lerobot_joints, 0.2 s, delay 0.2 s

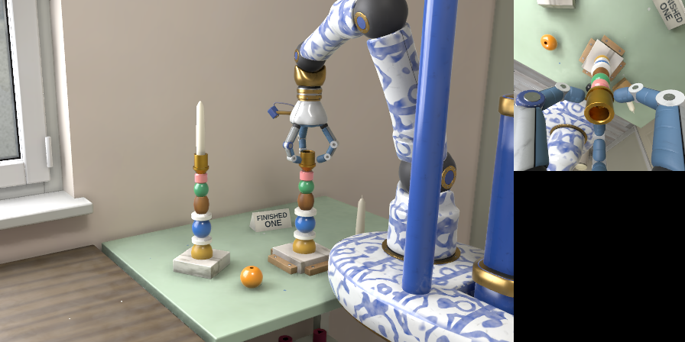R joints 87 -24 80 120 26 69 67, 379 50 260, -4 2 -100, 7 -100 -2, 45, tips 0 -30 133, 26 15 133, -26 15 132. Torso joints 540. Base. Camera -719 966 613, 79 -55 -26, -57 -82 1
{"j1.pos": 87.5, "j2.pos": -23.5, "j3.pos": 80.2, "j4.pos": 120.1, "j5.pos": 26.0, "j6.pos": 68.7, "j7.pos": 67.0, "grip.pos": 31, "thumb_x.pos": 0.0, "thumb_y.pos": -30.2, "thumb_z.pos": 132.7, "index_x.pos": 26.2, "index_y.pos": 15.0, "index_z.pos": 132.8, "middle_x.pos": -26.4, "middle_y.pos": 15.3, "middle_z.pos": 132.3, "t1.pos": 539.6, "forward.pos": 0.0, "left.pos": 0.0, "turn_left.pos": 0.0}

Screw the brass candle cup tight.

{"j1.pos": 77.7, "j2.pos": -8.1, "j3.pos": 80.2, "j4.pos": 119.9, "j5.pos": 10.7, "j6.pos": 63.7, "j7.pos": 29.7, "grip.pos": 31, "thumb_x.pos": 0.0, "thumb_y.pos": -30.1, "thumb_z.pos": 132.8, "index_x.pos": 26.0, "index_y.pos": 15.0, "index_z.pos": 132.8, "middle_x.pos": -26.1, "middle_y.pos": 15.1, "middle_z.pos": 132.2, "t1.pos": 539.1, "forward.pos": -0.1, "left.pos": -0.1, "turn_left.pos": 0.0}
